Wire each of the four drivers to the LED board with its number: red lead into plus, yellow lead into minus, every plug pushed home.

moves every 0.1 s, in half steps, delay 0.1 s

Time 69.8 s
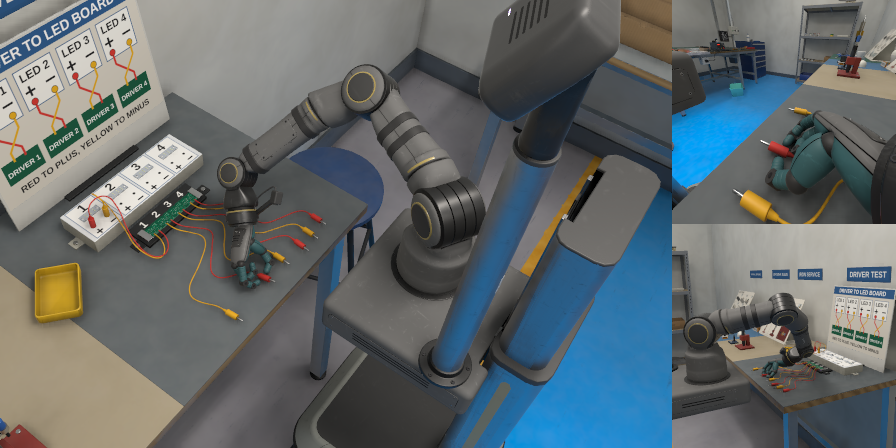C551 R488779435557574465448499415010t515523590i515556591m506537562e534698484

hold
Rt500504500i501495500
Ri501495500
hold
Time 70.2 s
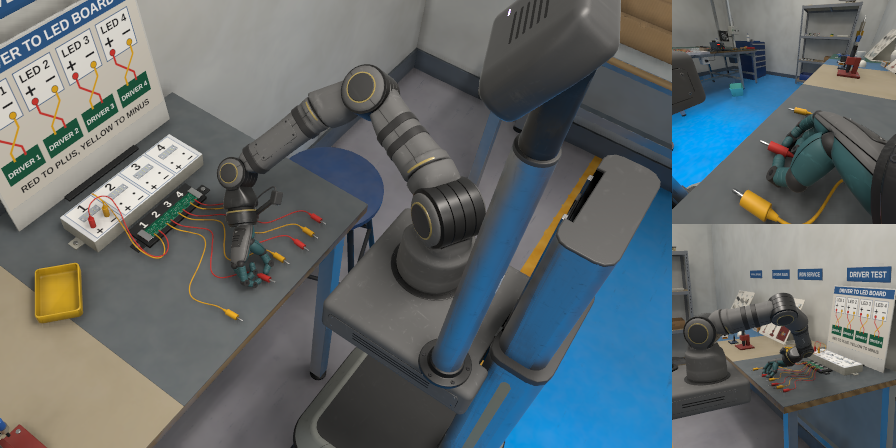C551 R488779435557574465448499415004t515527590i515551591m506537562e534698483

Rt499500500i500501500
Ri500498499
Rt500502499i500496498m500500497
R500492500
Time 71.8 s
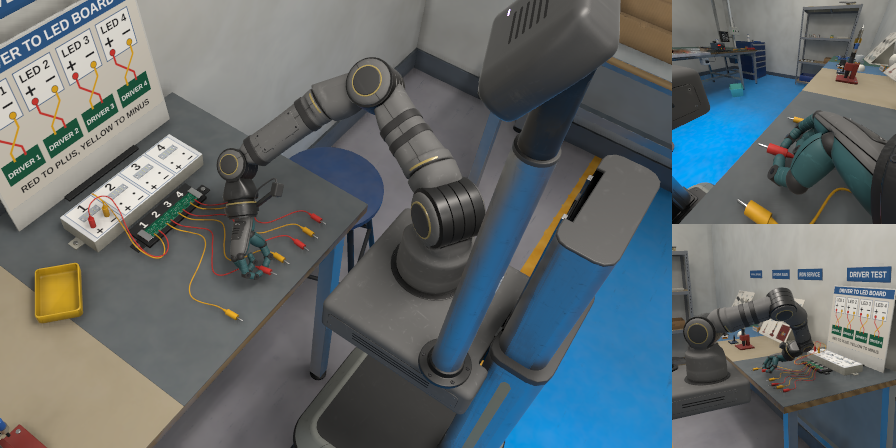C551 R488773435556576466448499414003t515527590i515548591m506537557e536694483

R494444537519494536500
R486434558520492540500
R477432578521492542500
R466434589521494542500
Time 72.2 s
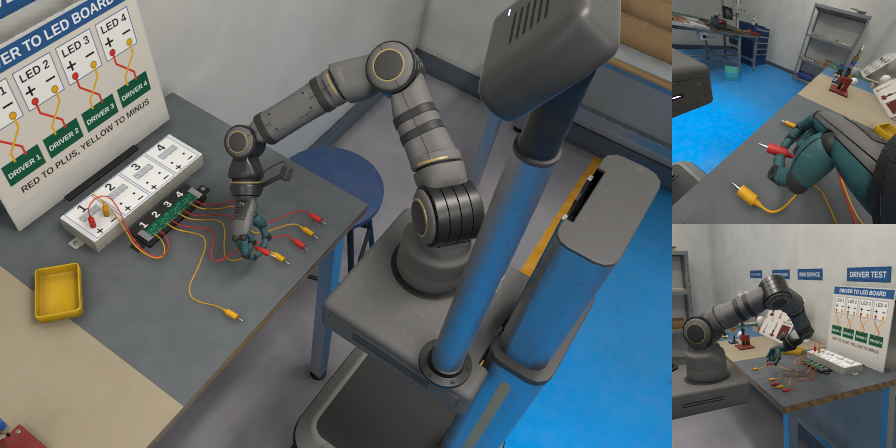C551 R486764442539589477451499413003t515527590i515548591m506537557e543684482

R457440594521494542500
R448446592521494542500
R439452591519492542500
R429458584519494544500
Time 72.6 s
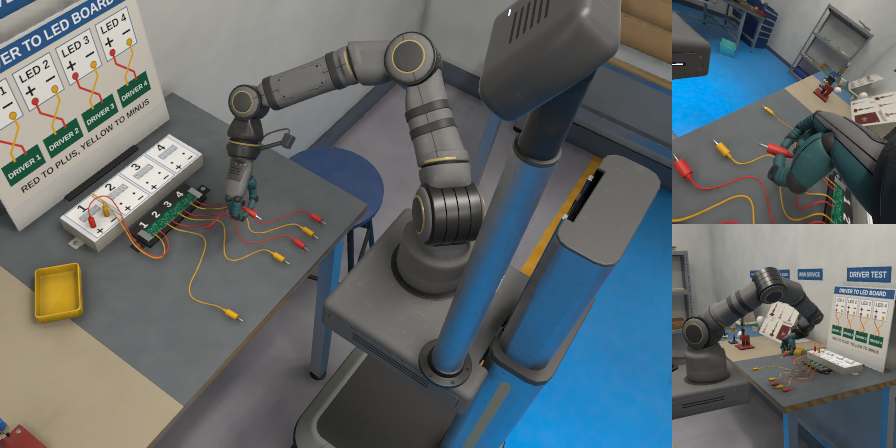C551 R476753460513599491456498410003t515527590i515548591m506537557e550678482

R421462578519494544500i501497498m500500499
R412468568517494545500i501497499
R403474560517494545500t500503499
R395482548517494545500i500496499
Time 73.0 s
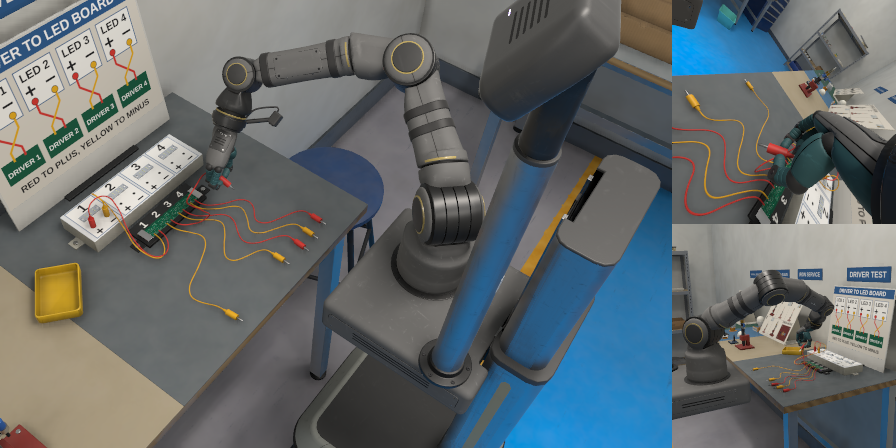C551 R460747473487599501460496408003t515527590i516548592m506537556e548682483

R390488537517496545500t500504499i500496498m500500498
R386494523517496545500t500505498i500495497
R384502511515496545500t501506498i501495497
R383510499515496545500m500501498
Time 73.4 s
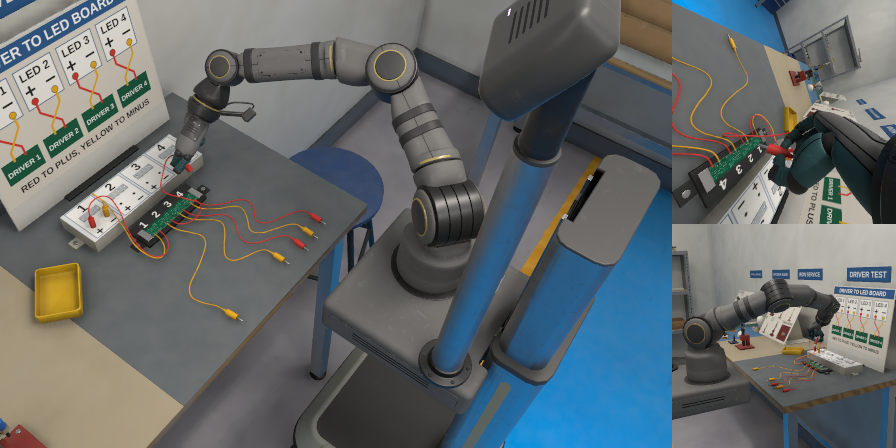C551 R440746479462592510464495407002t514527590i515547591m506537554e540689483

R385518490514496548500t501507498i501494497
R387528479514496548500
R394540473514496548500
R414548471514496546500
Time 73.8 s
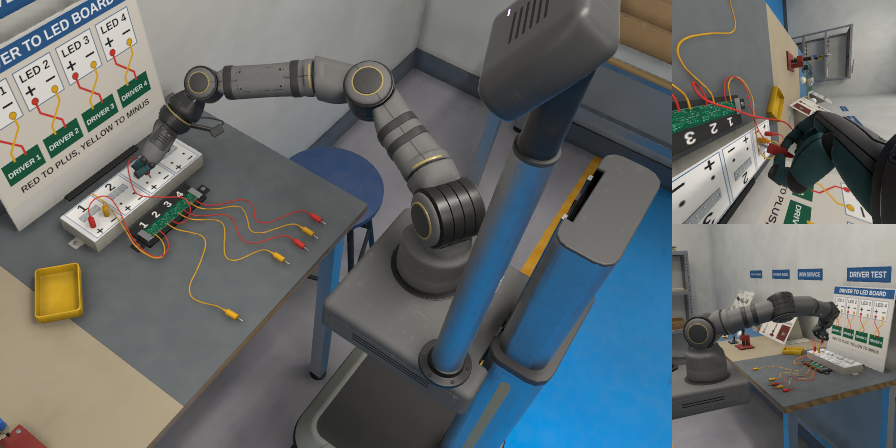C551 R420749476438577516468494405002t515528590i515547591m506538553e531700482

R436552475514496546500
R463546482510496541500
R482538489508498533500
R494522495t501505498
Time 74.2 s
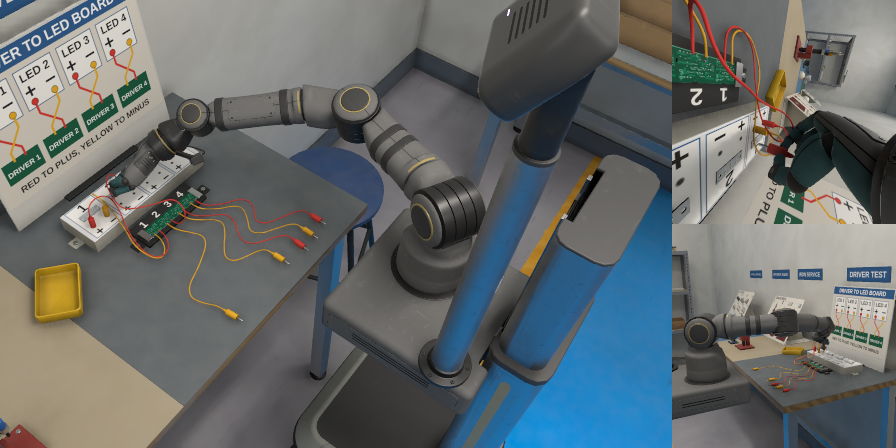C551 R411757473422559518472493404002t515528590i515547591m506538553e530713483

R498510499503500510500t501503499i501496499
Rt500503499m500499502
hold
Rm500499503
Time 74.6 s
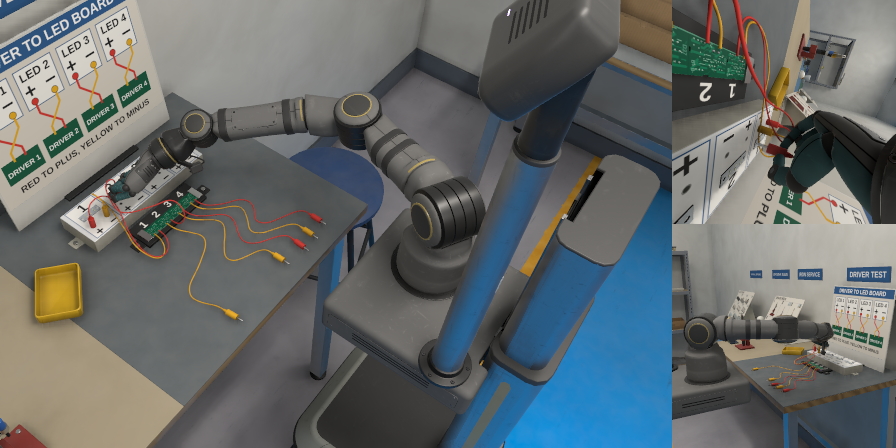C551 R410758473419556519473493404002t514527591i516548592m506537554e530715483

hold
R502506499499500502500
R504516499493500506500
R504524499492500509500
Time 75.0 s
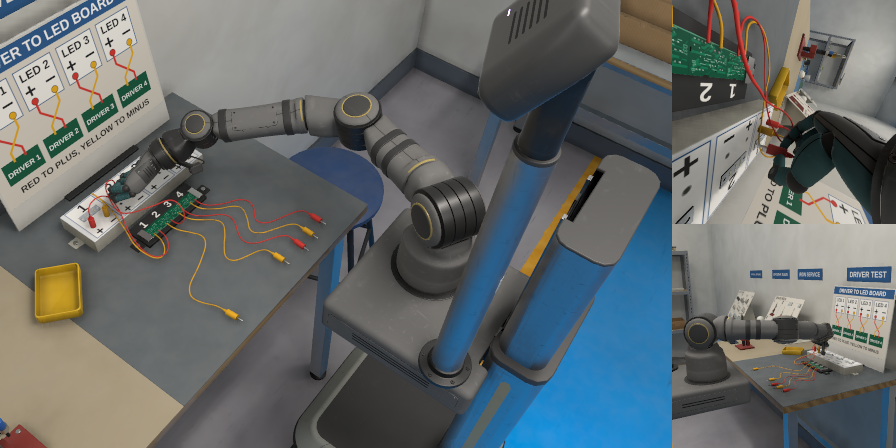C551 R411759473418555519473492404002t514527591i516548592m506537556e531717484

R502524499
R500518500
R500514500
hold
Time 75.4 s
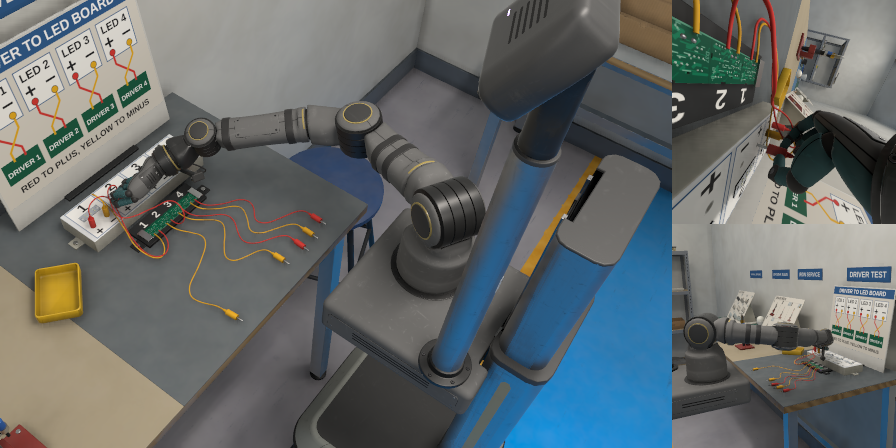C551 R411763473417553517473489404002t514527591i516548592m506537556e531721483

R502504501
hold
hold
R500502500
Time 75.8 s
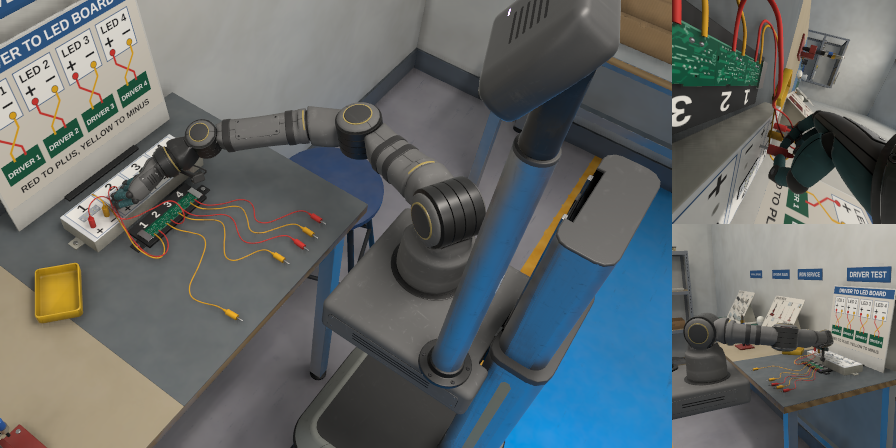C551 R411763473417553517473489404002t514528591i516548592m506537556e531722483

Rt501505498i500495497
Rt502507497i501493496
R499502502t502513494i502488493
R499504502t503519489i504482487m500500499
